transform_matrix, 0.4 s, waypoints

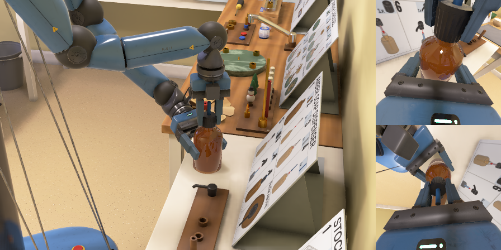R 549 -27 151, 0 -1 -100, 97 26 0, 36. L 552 -30 62, 62 -71 -34, -75 -66 0, 80. Base. Camera 626 -1214 831, -10 86 -51, 99 12 1
right matrix: -0.257 0.966 0.002 0.549 0.966 0.257 -0.008 -0.027 -0.008 0.000 -1.000 0.151; gripper: 0.036
left matrix: 0.225 -0.752 0.620 0.552 -0.256 -0.659 -0.707 -0.030 0.940 0.001 -0.340 0.062; gripper: 0.080
base: 0.000 0.000 0.000

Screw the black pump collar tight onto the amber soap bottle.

right matrix: -0.266 0.964 0.002 0.549 0.964 0.266 -0.008 -0.027 -0.008 0.000 -1.000 0.151; gripper: 0.048
left matrix: 0.222 -0.758 0.613 0.552 -0.258 -0.652 -0.713 -0.030 0.940 0.000 -0.341 0.062; gripper: 0.070
